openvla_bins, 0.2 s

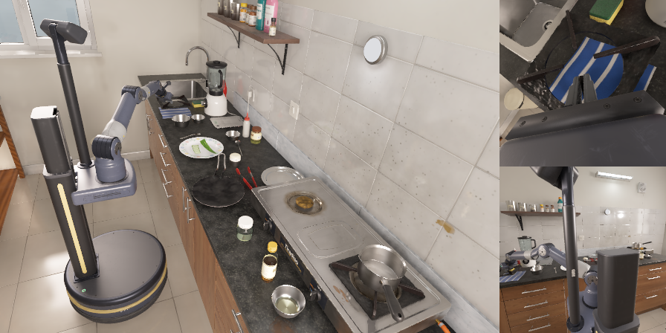R -572 -466 2291, 21 27 94, 93 25 -27, 7. Base. Camera 931, 8 -85 -53

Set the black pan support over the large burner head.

134 114 111 128 131 130 0 128 128 128
